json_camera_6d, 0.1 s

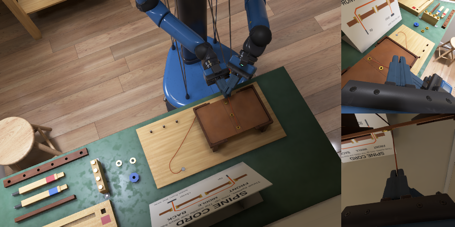R 216 -76 1281, 35 82 -44, 93 -37 5, 3. L 214 -88 1242, -45 83 34, -77 -55 32, 3. Base. Camera 1375, -10 -37 -92
{"right": {"position": [0.216, -0.076, 1.281], "rotation": [0.125, 0.430, 0.894, 0.928, -0.369, 0.048], "gripper": 0.003}, "left": {"position": [0.214, -0.088, 1.242], "rotation": [-0.445, 0.117, -0.888, -0.773, -0.550, 0.315], "gripper": 0.003}, "base": [0.000, 0.000, 0.000]}

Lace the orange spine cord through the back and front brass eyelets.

{"right": {"position": [0.216, -0.076, 1.281], "rotation": [0.126, 0.430, 0.894, 0.928, -0.369, 0.046], "gripper": 0.004}, "left": {"position": [0.214, -0.088, 1.242], "rotation": [-0.445, 0.118, -0.887, -0.774, -0.550, 0.315], "gripper": 0.020}, "base": [0.000, 0.000, 0.000]}
